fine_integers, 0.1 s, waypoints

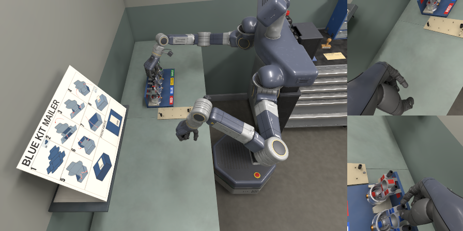R 648 -161 158, 2 0 -100, 71 70 2, 0, tips 10 37 124, 19 59 125, 7 45 74, -9 41 65, -21 40 59. L 419 372 241, -24 11 -96, -88 40 26, 12, tips 15 -27 124, 15 -65 125, 7 -43 74, -10 -40 66, -22 -39 60. Base. Camera 408 928 1074, 9 -64 -77, -100 -3 -9
64834,-16138,15848,12094,28829,175,0,1021,3722,12450,1857,5873,12529,657,4473,7384,-946,4104,6503,-2134,3967,5876,41929,37213,24126,16081,-25054,-3336,1202,1487,-2732,12401,1546,-6548,12508,655,-4320,7388,-970,-4024,6584,-2152,-3885,5958,0,0,0

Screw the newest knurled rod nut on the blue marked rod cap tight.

64853,-16077,15946,12026,28840,253,88,1695,4347,12311,1722,5329,12343,656,4365,7300,-947,4104,6516,-2102,3969,5805,41969,37263,24092,16007,-25146,-3382,1256,1471,-2725,12400,1453,-6560,12475,648,-4315,7391,-976,-4029,6593,-2132,-3881,5961,12,6,7
